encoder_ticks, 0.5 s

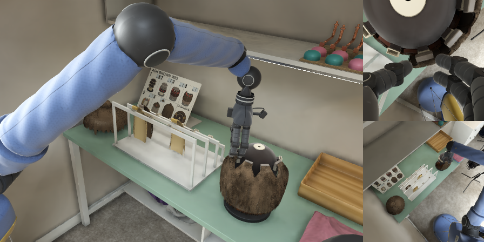R joints 5 134 -35 89 -69 45 -105, 394 -912 289, -7 4 -100, -99 -9 7, 34, tips 0 -29 177, 15 28 178, -15 27 178. Torso joints 508. Base. Camera -482 -799 850, 88 9 -47, 12 -99 5
2108,3570,1655,3065,1259,2562,850,34,0,-29,177,15,28,178,-15,27,178,508,0,0,2048

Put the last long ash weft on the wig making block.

2111,3588,1657,3068,1249,2579,844,35,0,-29,177,15,27,178,-15,28,178,508,0,0,2048
